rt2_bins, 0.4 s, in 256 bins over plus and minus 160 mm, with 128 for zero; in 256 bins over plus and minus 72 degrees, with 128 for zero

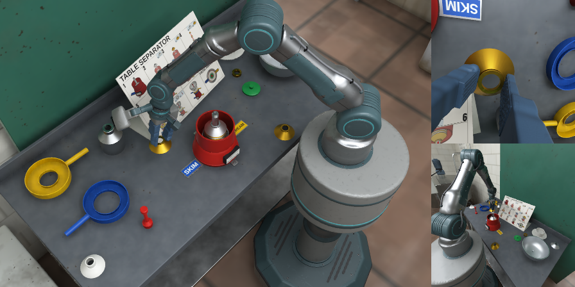R 595 247 139, 10 19 -98, 43 88 22, 32. Base. Camera -31 943 1442, 28 -49 -82, -87 -49 0

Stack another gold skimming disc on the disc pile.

0 91 91 179 128 128 128 177 128 128 128
